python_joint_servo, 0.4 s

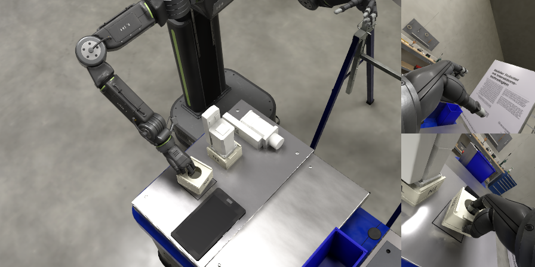R joints 95 105 -131 106 62 -13 18, 367 -510 808, 10 0 -99, 99 0 10, 16, tips 7 24 104, 20 52 105, 7 53 105, -9 36 47, -18 35 42. L joints 34 15 -9 106 89 -43 34, 550 49 1192, -7 -99 10, -92 3 -38, 81, tips 13 10 103, 18 -89 104, 3 -89 105, -11 -90 102, -24 -88 86. Torso joints 708. Camera 1028 -901 2224, -43 31 -85, 71 69 -11
right.servo_j([1.657, 1.839, -2.286, 1.845, 1.084, -0.231, 0.318])
right.gripper.move(0.016)
right.move_thumb(0.007, 0.024, 0.104)
right.move_index(0.020, 0.052, 0.105)
right.move_middle(0.007, 0.053, 0.105)
right.move_ring(-0.009, 0.036, 0.047)
right.move_little(-0.018, 0.035, 0.042)
left.servo_j([0.593, 0.260, -0.162, 1.848, 1.547, -0.752, 0.597])
left.gripper.move(0.081)
left.move_thumb(0.013, 0.010, 0.103)
left.move_index(0.018, -0.089, 0.104)
left.move_middle(0.003, -0.089, 0.105)
left.move_ring(-0.011, -0.090, 0.102)
left.move_little(-0.024, -0.088, 0.086)
torso.move(0.708)

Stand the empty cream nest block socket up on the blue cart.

right.servo_j([1.665, 1.821, -2.324, 1.828, 1.050, -0.202, 0.352])
right.gripper.move(0.000)
right.move_thumb(0.021, 0.063, 0.082)
right.move_index(0.017, 0.032, 0.096)
right.move_middle(0.004, 0.031, 0.093)
right.move_ring(-0.009, 0.035, 0.047)
left.servo_j([0.590, 0.261, -0.160, 1.850, 1.549, -0.752, 0.595])
